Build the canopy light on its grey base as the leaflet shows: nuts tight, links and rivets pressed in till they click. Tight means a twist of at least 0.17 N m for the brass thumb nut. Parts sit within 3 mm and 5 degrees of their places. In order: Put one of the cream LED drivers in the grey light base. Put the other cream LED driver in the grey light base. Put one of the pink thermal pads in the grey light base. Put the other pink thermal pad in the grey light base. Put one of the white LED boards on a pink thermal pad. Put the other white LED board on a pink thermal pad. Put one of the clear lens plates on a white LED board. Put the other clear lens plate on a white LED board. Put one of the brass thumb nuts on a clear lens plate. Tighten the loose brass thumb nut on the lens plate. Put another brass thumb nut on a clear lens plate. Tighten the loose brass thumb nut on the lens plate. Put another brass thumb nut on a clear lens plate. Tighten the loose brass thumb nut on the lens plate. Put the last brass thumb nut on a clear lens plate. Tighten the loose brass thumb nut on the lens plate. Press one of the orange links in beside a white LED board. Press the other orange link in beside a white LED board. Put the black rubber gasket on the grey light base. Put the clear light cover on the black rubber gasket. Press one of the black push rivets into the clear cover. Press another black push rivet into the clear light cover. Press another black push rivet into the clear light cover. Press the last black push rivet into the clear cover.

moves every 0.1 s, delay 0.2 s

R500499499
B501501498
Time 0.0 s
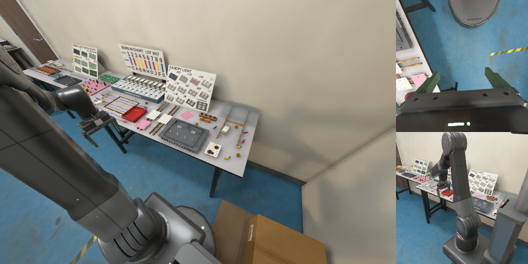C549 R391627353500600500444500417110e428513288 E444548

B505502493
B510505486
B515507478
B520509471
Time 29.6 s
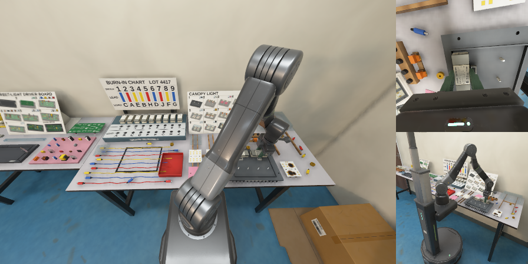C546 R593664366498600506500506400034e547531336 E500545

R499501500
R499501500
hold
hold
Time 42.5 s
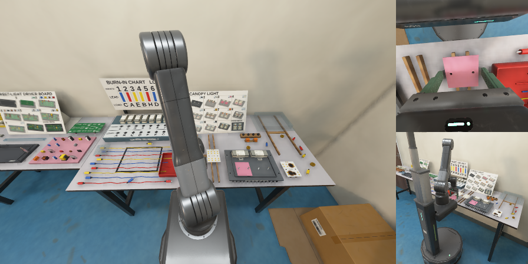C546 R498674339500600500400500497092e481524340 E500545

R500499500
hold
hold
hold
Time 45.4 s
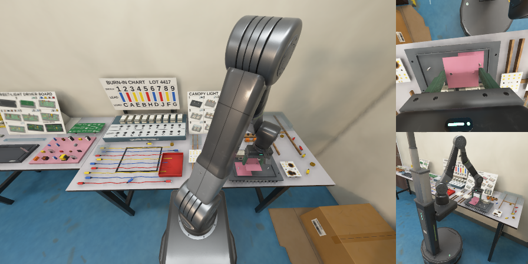C546 R579654343499600500400499500079e536519320 E500545

R525518501
R511519501
R502512500
hold
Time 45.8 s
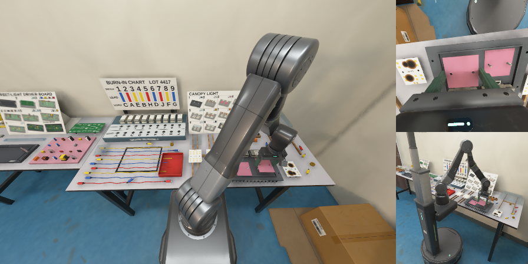C546 R593661344499600500400499501079e546525325 E500545

hold
hold
R500500500
hold
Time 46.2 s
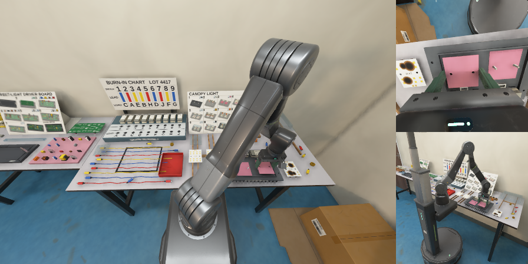C546 R593663344500600500400500501079e547526325 E500545

R499502500
R499507500
R499510500
R499511500
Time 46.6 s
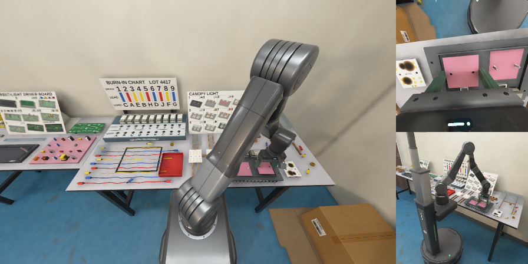C546 R593665344500600500400500501079e548527326 E500545

R499509500
hold
hold
hold
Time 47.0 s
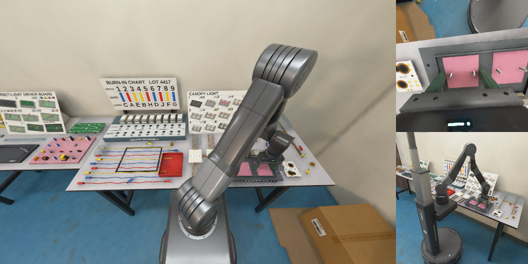C546 R593668344500600500400500501079e550529328 E500545

R499500500500500500510
R499500500500500500506
hold
hold
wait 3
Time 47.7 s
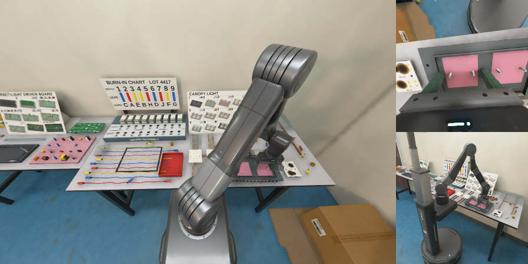C546 R593668344500600500400500501085e550529328 E500545

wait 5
R499499499
hold
R499499499
hold
hold
R499489499
R496478500
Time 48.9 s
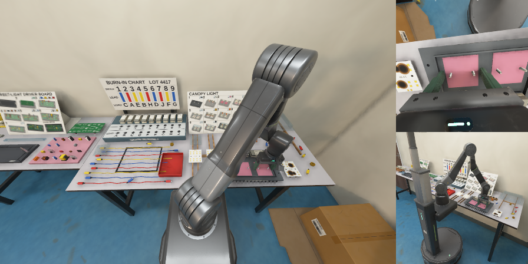C546 R593668344500600500400500501085e550529328 E500545

R483472506
R468472512
R456480517500499500500
R449489519500499500503
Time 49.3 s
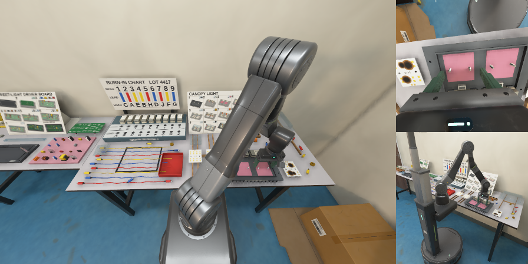C546 R588659346500600500400500501085e539522324 E500545

R446495520500499500500
R446498521501499500504
R446499521
R446500520500499501505
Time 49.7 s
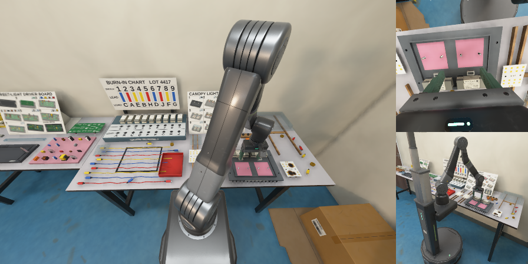C546 R566654354501600499400501499085e525517324 E500545

R447501520
R449503519
R451505518501499501500
R456508517
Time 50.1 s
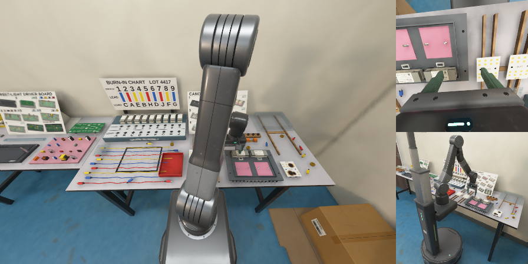C546 R543655363501600499400501498090e512516327 E500545

R469512512
R482514507
R492509503
hold
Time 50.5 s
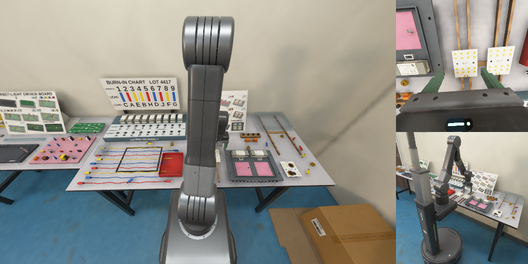C546 R527659370501600500400501497090e506518333 E500545

R500500499
hold
hold
hold
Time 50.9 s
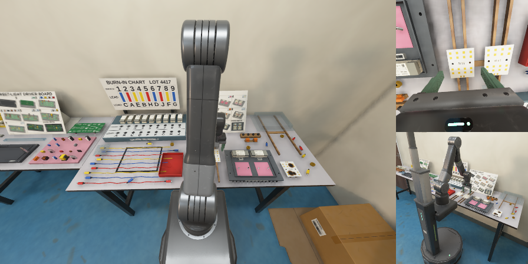C546 R525660370500600500400500497090e506519334 E500545

hold
R501499500
hold
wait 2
R500508498
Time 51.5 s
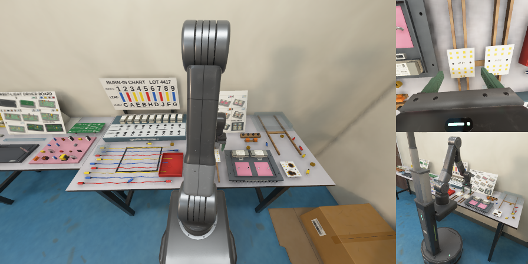C546 R526660370500600500400500497090e506519334 E500545

R500517498
R500522498
R500524498500501500500
R500520498
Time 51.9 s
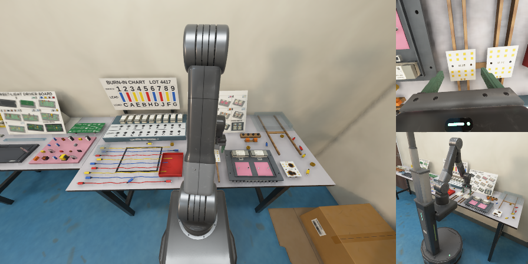C546 R526667370500600500400500497090e507522340 E500545

R499514499
R499506499
R500501499
hold
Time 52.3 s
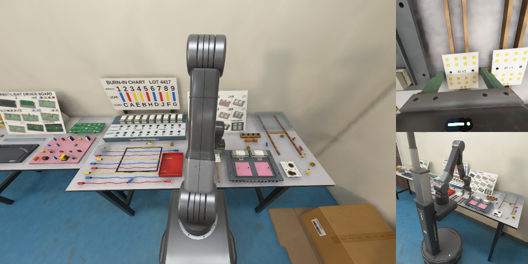C546 R525674369500600500400500498090e507527347 E500545

R500500499500500500484
hold
hold
hold
hold
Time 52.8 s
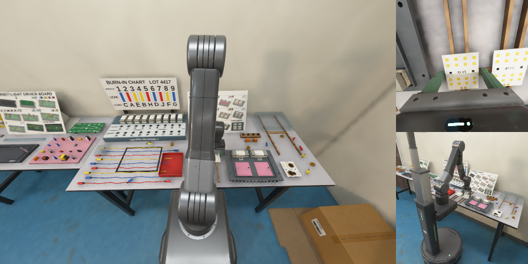C546 R526674369500600500400500498080e507527347 E500545

hold
R500499499500500500494
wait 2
R500488499
R502475498
R511464492
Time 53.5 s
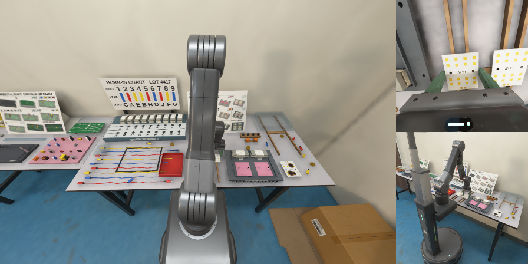C546 R526670369500600500400500498079e507526345 E500545

R521459486
R532466479
R539478475500501500500
R533490479
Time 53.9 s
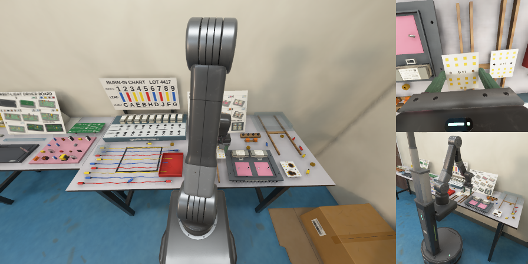C546 R535656364499600500400499498079e510516327 E500545

R524497484
R518500488
R517500489
R525502484500501499500
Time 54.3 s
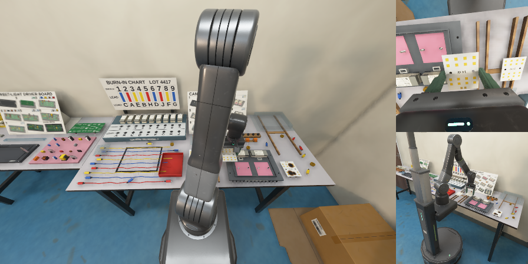C546 R546653356499600500400499499079e516514321 E500545

R534504478
R536510477
R531515480499501500500
R520519487
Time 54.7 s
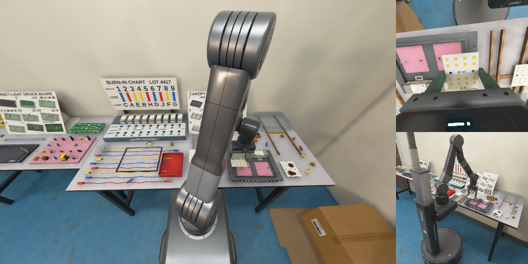C546 R561657347499600501400499500079e524516321 E500545

R509519495
R501512498
R499504499
hold
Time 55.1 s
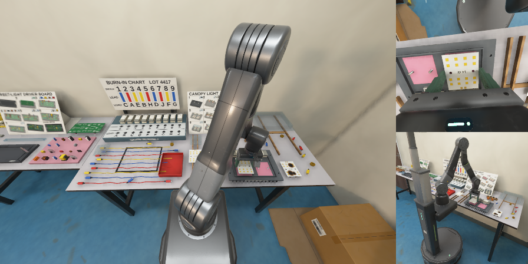C546 R565663344499600500400499500079e532520326 E500545

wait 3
R499499500
hold
hold
R499504500
R499508499
R499510499
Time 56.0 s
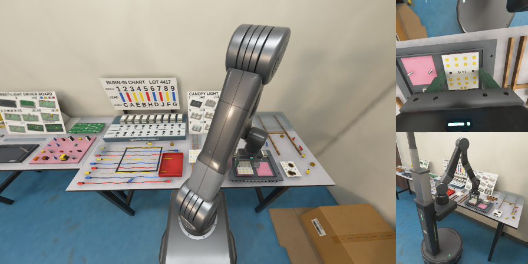C546 R565663345499600500400499501079e532521327 E500545

R499509500
R499505500
hold
hold
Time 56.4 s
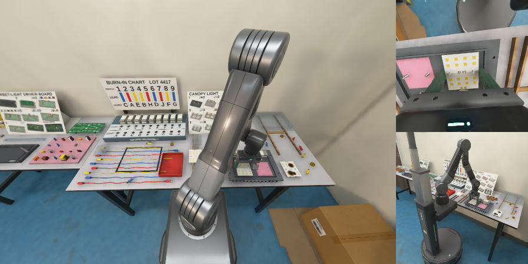C546 R565668345499600500400499501079e535523330 E500545

R499500499500500499510
R499500499500500499506
hold
hold
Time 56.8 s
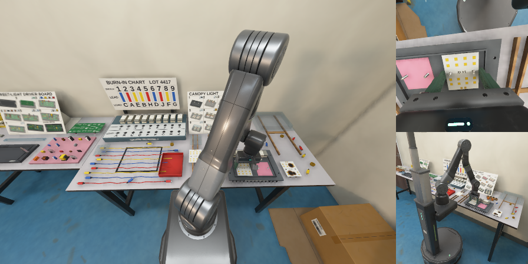C546 R565668345500600500400500501079e534523331 E500545

hold
hold
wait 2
R500488500
R498477501
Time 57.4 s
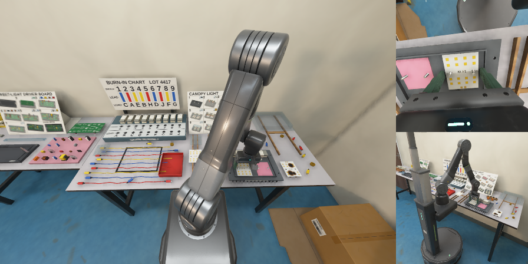C546 R565668345500600500400500501085e534523331 E500545

R486471507
R475471514500499500503
R473480516
R476492514
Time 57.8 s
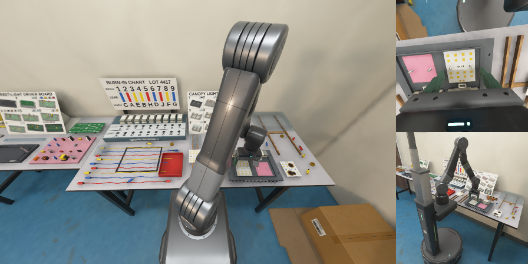C546 R561658347500600500400500500085e524516322 E500545

R482499511
R484500509
R476500513
R464499519
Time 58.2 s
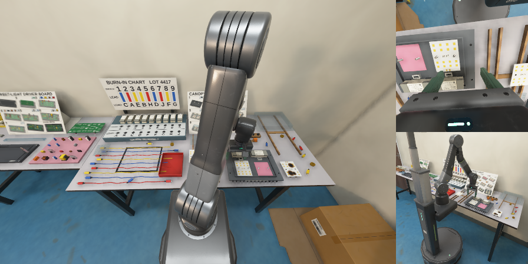C546 R552654353501600499400501500088e518515322 E500545

R454499522501499501503
R448500522
R445500520500499500500
R445500516
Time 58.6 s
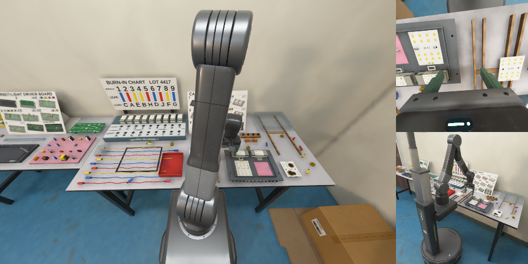C546 R535654361500600500400500499088e508515324 E500545

R452499510
R462499506501499501500
R475500503
R483501501
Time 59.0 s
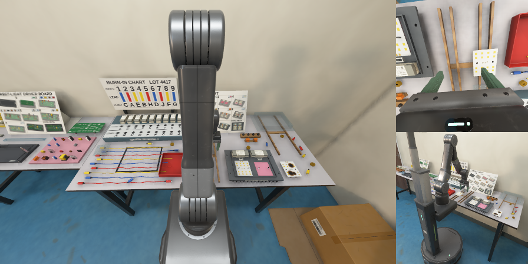C546 R513654368501600500400501498091e498515325 E500545

R479503501
R471507502
R476512502
R487515500
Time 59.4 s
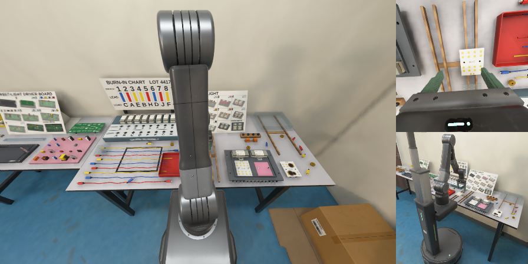C546 R503655369501600500400501497091e493516326 E500545

R495511500
hold
hold
hold
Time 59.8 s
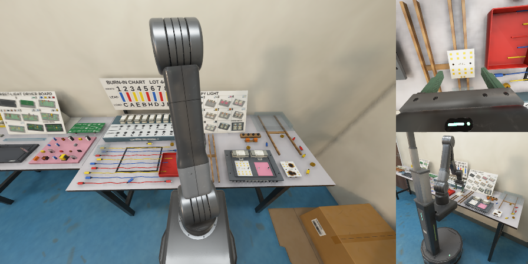C546 R498661369501600500400501497091e490518331 E500545

hold
hold
R501500499
hold
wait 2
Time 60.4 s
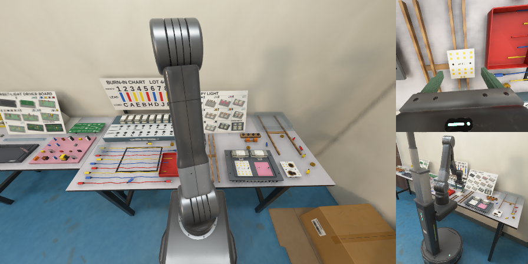C546 R498660369500600500400500497091e490518331 E500545

R501507499
R501516499
R500522499
R500524499
R500520499500501500500
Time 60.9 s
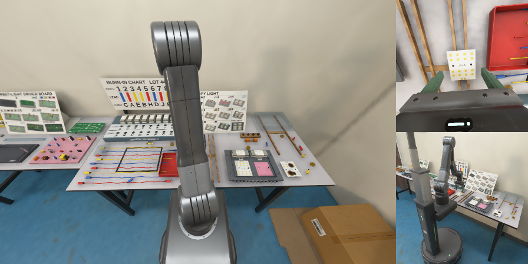C546 R498665369500600500400500497091e489521337 E500545

R500513500
R500506500
R500502499
hold
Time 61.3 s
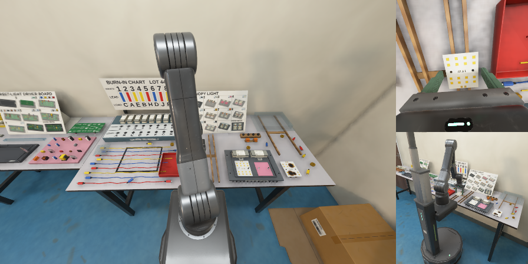C546 R498673369500600500400500498091e487526344 E500545

R500499499500500500483
hold
hold
hold
hold
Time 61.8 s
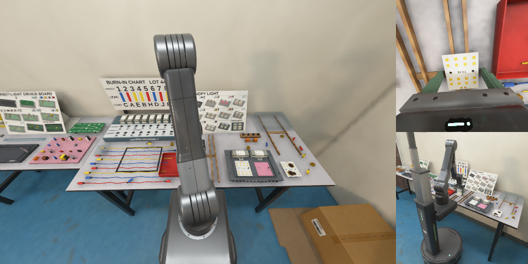C546 R498673369500600500400500498091e487526345 E500545

hold
hold
R500500499500500500494
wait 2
R501487499
R505474498
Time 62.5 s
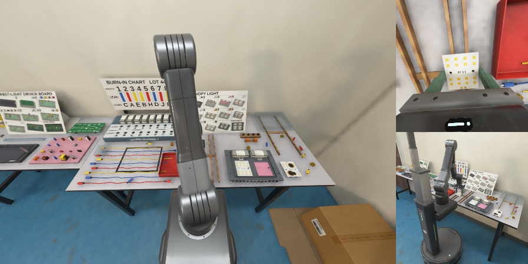C546 R498673369500600500400500498079e487526345 E500545

R517464495
R531461492
R545468488
R555479485
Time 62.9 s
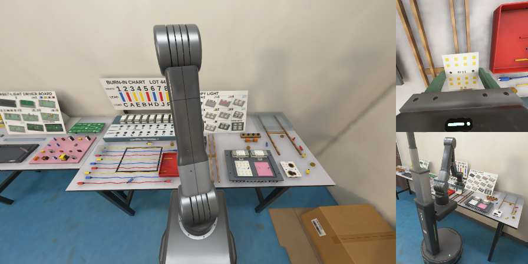C546 R503661368500600500400500498079e495517329 E500545

R559489485
R560495485500501499500
R561499485
R561500484
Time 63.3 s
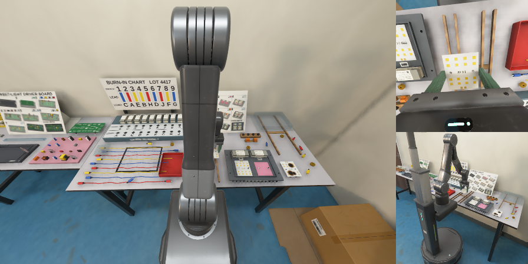C546 R527653362499600500400499498079e507513321 E500545

R561500483
R561500484
R560501484499501499500
R558502485
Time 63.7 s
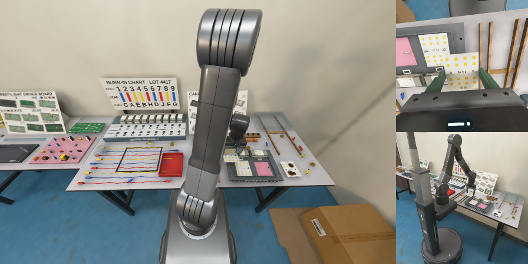C546 R554653355499600501400499499079e521515321 E500545

R555504486
R552506486
R546510487
R539514490
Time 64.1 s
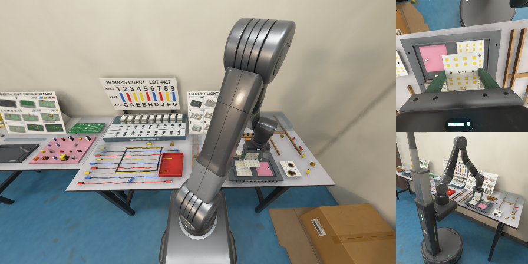C546 R579654348499600500400499500079e535519322 E500545

R525519494
R511520497
R503513499
hold
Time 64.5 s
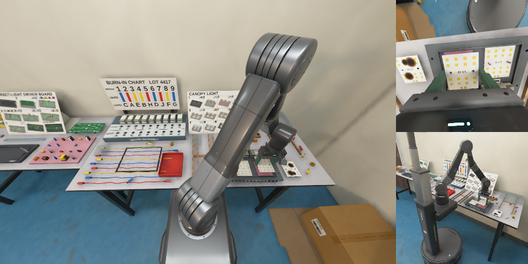C546 R593661345499600500400499500079e546526325 E500545

hold
R499499499
hold
hold
hold
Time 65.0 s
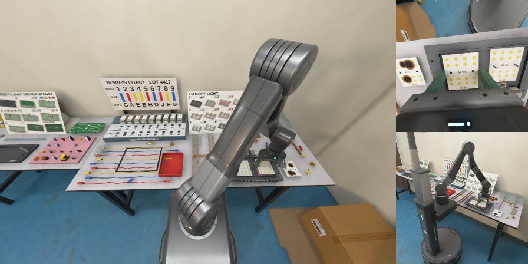C546 R593663344500600500400500500079e547526326 E500545

R498499500
hold
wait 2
R499504499
R499509499
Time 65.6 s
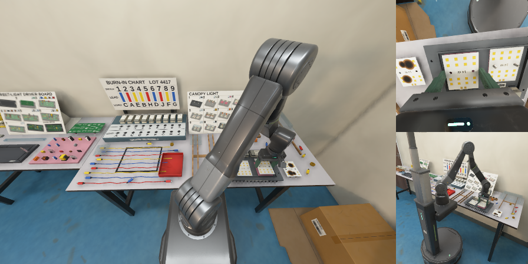C546 R593663344500600500400500500079e547526326 E500545

R499511500
R499509500
R499505500
hold
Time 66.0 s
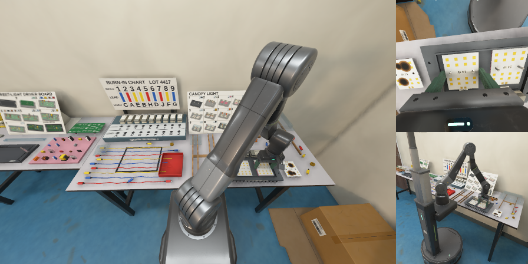C546 R593667344500600500400500500079e549529328 E500545

hold
hold
R499499499500500500510
R499499499500500500506
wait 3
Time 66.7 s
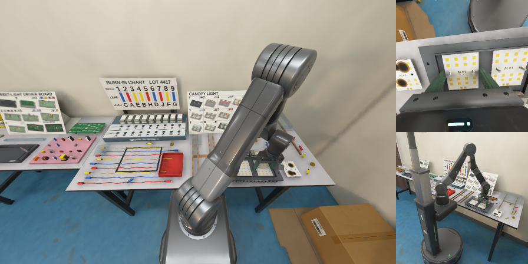C546 R593668344500600500400500500079e550529328 E500545

hold
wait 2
R499489500
R497478501
R486470508
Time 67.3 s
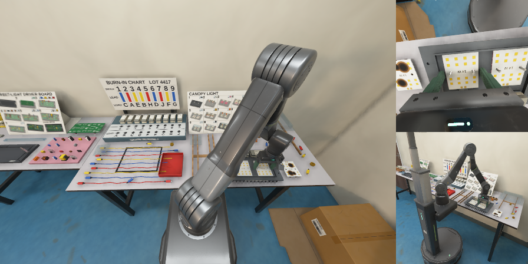C546 R593666344500600500400500500085e548528327 E500545

R472469516
R460477523
R453487527
R451494529
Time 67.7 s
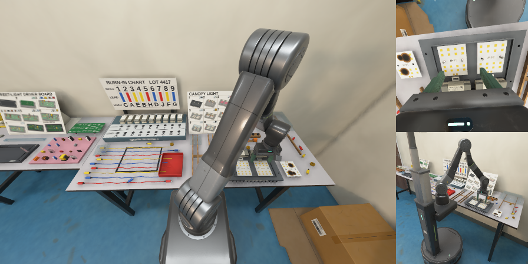C546 R582654351500600500400500500085e535520324 E500545

R450497529501499500503
R449499529
R449500530
R449500530
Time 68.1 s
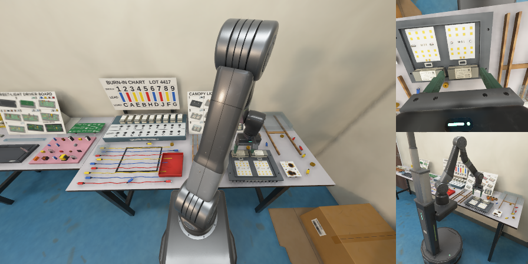C546 R560652364501600500400501499087e522518327 E500545

R450500529500499501500
R450500529
R450500530
R450500530
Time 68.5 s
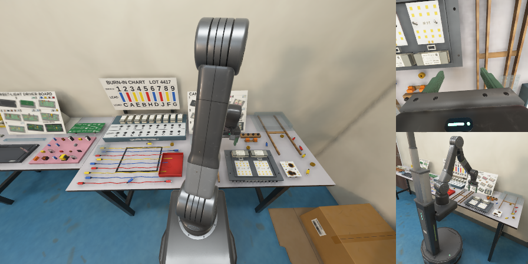C546 R535652379501600500400501498088e511518331 E500545

R450501529501499501503
R451502529
R453504528
R456508526
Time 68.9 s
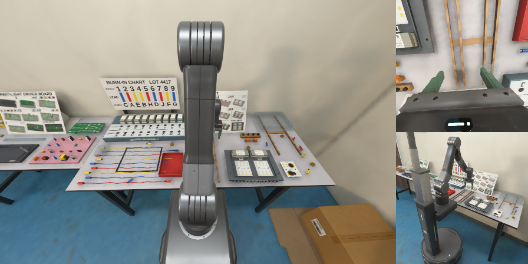C546 R516653391501600500400501497090e501520337 E500545

R460512524
R473516516
R486516508
R495510503
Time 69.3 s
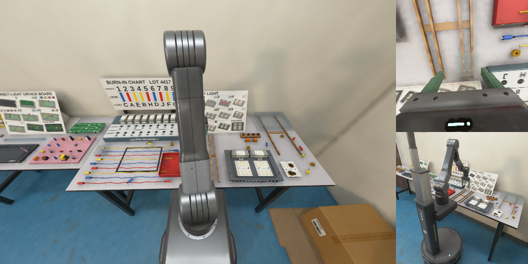C546 R500658401501600500400501497091e492526344 E500545

hold
hold
hold
hold
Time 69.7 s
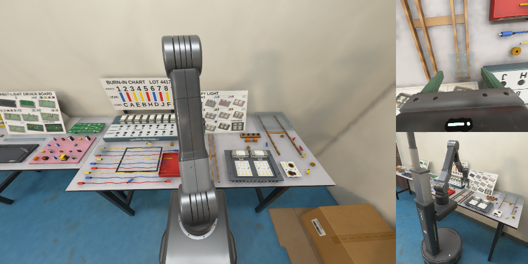C546 R498660402500600500400500497091e491527347 E500545

hold
R501500499
hold
R501499499
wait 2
R500508499
R500517500500501500500
